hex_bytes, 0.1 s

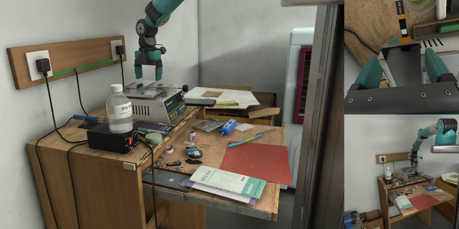R -106 209 1105, -4 100 1, 92 4 -40, 79. Camera 420, -2 32 95, 100 5 0

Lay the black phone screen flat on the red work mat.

83D7F97FD7CC7F68041EE
